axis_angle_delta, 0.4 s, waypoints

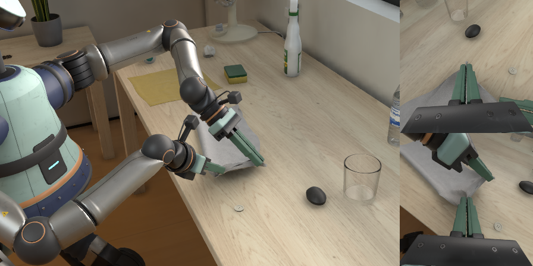R 489 173 55, 21 76 -62, 96 -27 0, 2. L 564 241 56, 71 -1 -70, -1 -100 0, 2. Camera 945 -752 745, -41 76 -50, 90 44 -7

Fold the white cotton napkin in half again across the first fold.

right position: 1.9 -2.7 6.5; rotation: 0.95 -0.10 0.31 2.5; gripper: 0.0
left position: 1.9 -2.8 7.5; rotation: 0.08 -1.00 -0.03 1.9; gripper: 0.0
